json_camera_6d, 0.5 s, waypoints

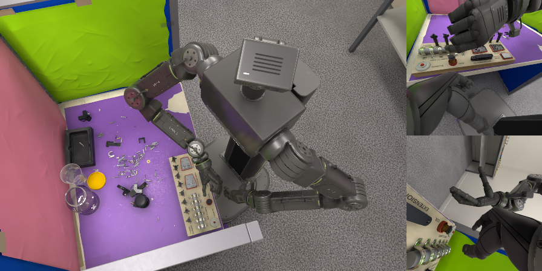R 30 237 1288, -21 97 15, 97 22 -4, 21, tips 13 16 104, 13 63 105, 5 36 62, -8 34 55, -18 33 50. L 139 206 1368, 5 -37 93, 89 -40 -21, 81, tips 13 10 103, 18 -89 104, 3 -90 105, -11 -90 102, -24 -88 86. Base. Camera 1385, 4 -36 -93
{"right": {"position": [0.030, 0.237, 1.288], "rotation": [0.076, -0.140, 0.987, 0.975, 0.220, -0.044], "gripper": 0.021, "thumb": [0.013, 0.016, 0.104], "index": [0.013, 0.063, 0.105], "middle": [0.005, 0.036, 0.062], "ring": [-0.008, 0.034, 0.055], "little": [-0.018, 0.033, 0.050]}, "left": {"position": [0.139, 0.206, 1.368], "rotation": [-0.452, -0.836, -0.312, 0.891, -0.402, -0.212], "gripper": 0.081, "thumb": [0.013, 0.010, 0.103], "index": [0.018, -0.089, 0.104], "middle": [0.003, -0.090, 0.105], "ring": [-0.011, -0.090, 0.102], "little": [-0.024, -0.088, 0.086]}, "base": [0.000, 0.000, 0.000]}

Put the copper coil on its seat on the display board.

{"right": {"position": [0.032, 0.219, 1.244], "rotation": [0.075, -0.143, 0.987, 0.975, 0.218, -0.042], "gripper": 0.020, "thumb": [0.013, 0.016, 0.104], "index": [0.013, 0.063, 0.105], "middle": [0.005, 0.036, 0.062], "ring": [-0.008, 0.034, 0.055], "little": [-0.018, 0.033, 0.050]}, "left": {"position": [0.139, 0.206, 1.368], "rotation": [-0.452, -0.836, -0.311, 0.891, -0.403, -0.212], "gripper": 0.081, "thumb": [0.013, 0.010, 0.103], "index": [0.018, -0.089, 0.104], "middle": [0.003, -0.090, 0.105], "ring": [-0.011, -0.090, 0.102], "little": [-0.024, -0.088, 0.086]}, "base": [0.000, 0.000, 0.000]}
